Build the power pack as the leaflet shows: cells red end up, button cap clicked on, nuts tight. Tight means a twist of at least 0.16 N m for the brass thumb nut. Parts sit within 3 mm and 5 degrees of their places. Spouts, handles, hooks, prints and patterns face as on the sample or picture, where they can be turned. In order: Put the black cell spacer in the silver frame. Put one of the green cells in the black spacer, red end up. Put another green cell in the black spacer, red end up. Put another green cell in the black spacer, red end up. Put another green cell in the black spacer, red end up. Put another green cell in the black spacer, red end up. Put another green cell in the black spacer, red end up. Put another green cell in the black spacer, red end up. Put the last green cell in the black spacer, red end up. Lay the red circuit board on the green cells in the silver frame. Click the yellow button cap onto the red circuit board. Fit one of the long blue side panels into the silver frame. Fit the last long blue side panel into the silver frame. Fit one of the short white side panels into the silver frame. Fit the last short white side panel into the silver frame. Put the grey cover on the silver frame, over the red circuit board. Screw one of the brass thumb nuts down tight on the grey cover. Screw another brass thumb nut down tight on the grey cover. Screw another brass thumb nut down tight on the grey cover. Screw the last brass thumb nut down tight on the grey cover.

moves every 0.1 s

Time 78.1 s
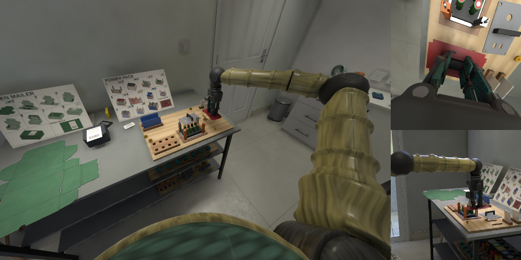C542 R527621428497600503448496586029e625550355

R486492491500482499500
R485493491500481499500
R484494491500481499500
R485494491500481499500
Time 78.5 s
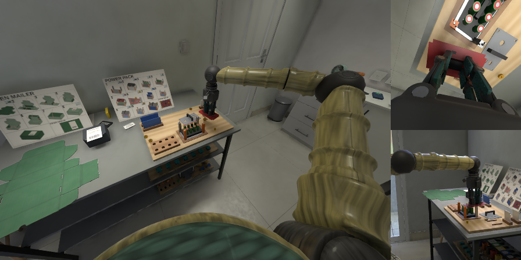C542 R520618424498600503427497568029e622549357

R485494492500481499500
R485495491499481500500
R485496491499481500500
R486496491500481499500
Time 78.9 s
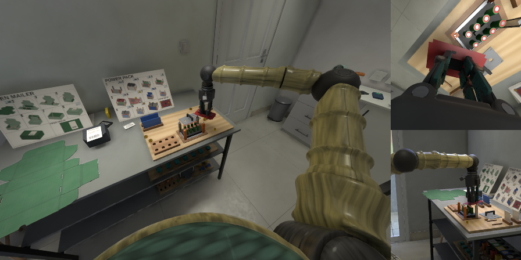C542 R514616420498600502410497544029e619548358

R485496491500481499500
R485497491500481499500
R485497491500481500500
R485497491500481500500e493503505
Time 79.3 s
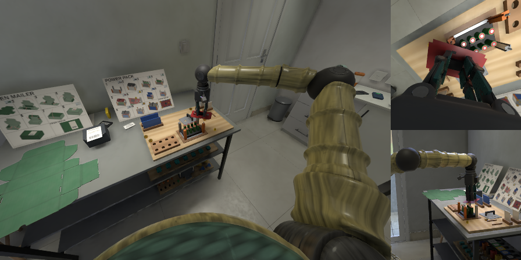C542 R508615416498600501401498517029e615547360

R485498491500481500500
R485500491499481499500
R486500491499482499500
R486499491500482500500
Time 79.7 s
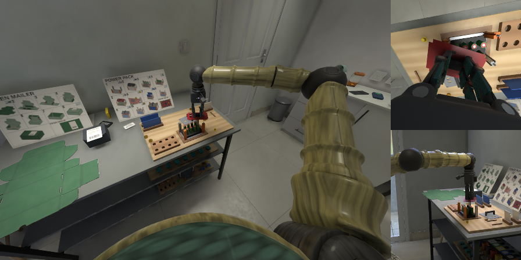C542 R502615412499600500401499489029e612547362

R485500491500481500500
R485501492500481500500
R486503492500482499500
R487505492499483499500
